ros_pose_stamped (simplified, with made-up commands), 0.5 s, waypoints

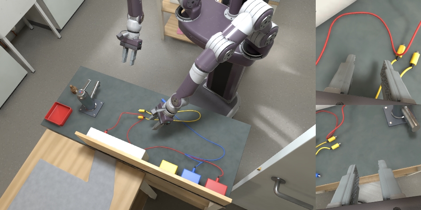R 433 -277 186, 62 17 -76, 25 -97 -1, 34. L 574 8 69, 50 -35 -79, -57 -82 0, 45. Base. Camera 828 396 1163, -28 -36 -89, -66 75 -9
right_pose: {position: {x: 0.4335, y: -0.2772, z: 0.1861}, orientation: {x: -0.932, y: -0.117, z: -0.340, w: 0.046}}
right_gripper: {position: 0.0343}
left_pose: {position: {x: 0.5742, y: 0.0082, z: 0.0687}, orientation: {x: 0.902, y: -0.284, z: 0.310, w: 0.098}}
left_gripper: {position: 0.0446}
base: {forward: 0.0000, left: 0.0000, turn_left: 0.000}

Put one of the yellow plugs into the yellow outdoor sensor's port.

right_pose: {position: {x: 0.4333, y: -0.2767, z: 0.1863}, orientation: {x: -0.932, y: -0.117, z: -0.340, w: 0.046}}
left_pose: {position: {x: 0.5710, y: -0.0783, z: 0.0520}, orientation: {x: 0.827, y: -0.407, z: 0.346, w: 0.172}}
base: {forward: 0.0000, left: 0.0001, turn_left: 0.000}
